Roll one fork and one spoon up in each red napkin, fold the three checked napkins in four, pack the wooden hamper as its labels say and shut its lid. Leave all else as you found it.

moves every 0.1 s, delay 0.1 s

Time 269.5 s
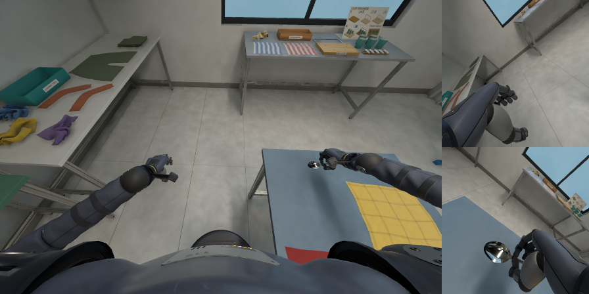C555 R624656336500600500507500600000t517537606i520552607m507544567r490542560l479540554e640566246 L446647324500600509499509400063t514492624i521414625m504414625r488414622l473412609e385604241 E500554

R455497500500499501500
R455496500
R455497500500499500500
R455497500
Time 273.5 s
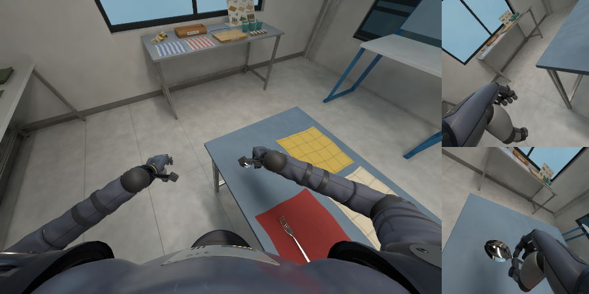C555 R545653337500600500502500600000t518537606i520552607m507544568r490541560l479540554e615602270 L446648324500600509499509400063t514492624i521414625m504414625r488414622l473412609e385604241 E500554

B500500416
B500500414
B500500414
L501500500 B500500414
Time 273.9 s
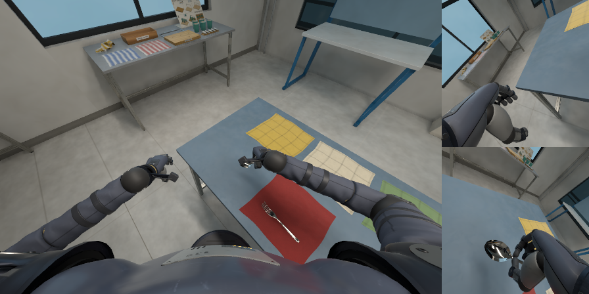C555 R545653337500600500502500600000t518537606i520552607m507544568r490541560l479540554e613602273 L446647324500600508499509400063t514492624i521414625m504414625r488414622l473412609e384604237 E500554

B500500415
R500500500 B500500416
B500500418
B500500421
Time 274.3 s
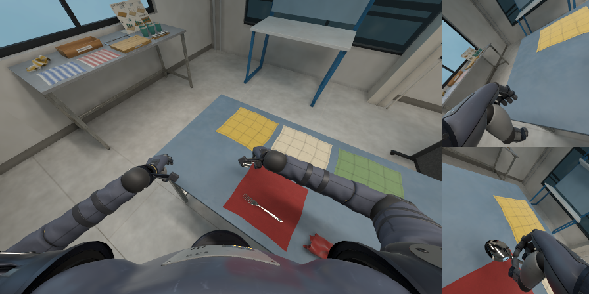C555 R545653337500600500502500600000t518537606i520552607m507544568r490541560l479540554e613602273 L446648324500600508499508400063t514492624i521414625m504414625r488414622l473412609e385604238 E500554

B500500424
B500500428
L499499500 B500500431
B500500435
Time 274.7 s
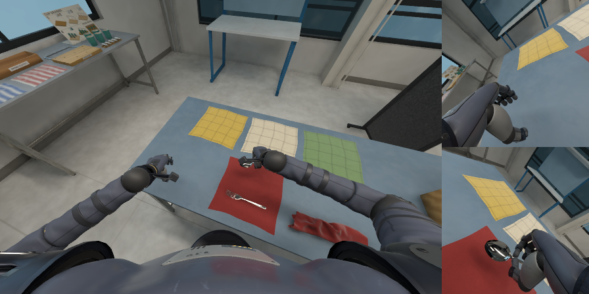C555 R545653337500600500502500600000t518537606i520552607m507544568r490541560l479540554e613602273 L446648324500600508499508400063t515492624i521414625m504414625r488414622l473412609e385604239 E500554

B500500440
B500500446
R499500500 B500500452
B500500457
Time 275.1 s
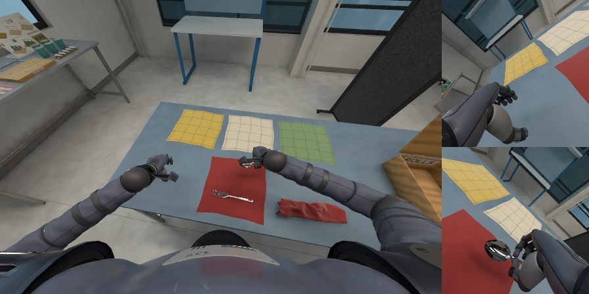C555 R545653337500600500502500600000t518537606i520552607m507544568r490541560l479540554e614602272 L446647325500600509499509400063t514492624i521414625m504414625r488414622l473412609e385604239 E500554

L499500499 B500500463
B500500469
B500500476
R499499500 B500500483
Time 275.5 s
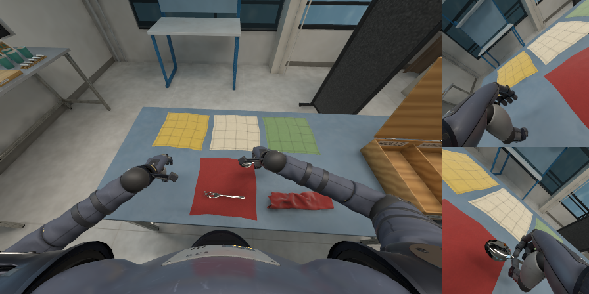C555 R545653337500600500502500600000t518537606i520552607m507544568r490541560l479540554e614602270 L446647324500600509499509400063t514492624i521414625m504414625r488414622l473412609e385604241 E500554

R498499500500499500500 L499500499 B500500490
hold
R500500500
hold
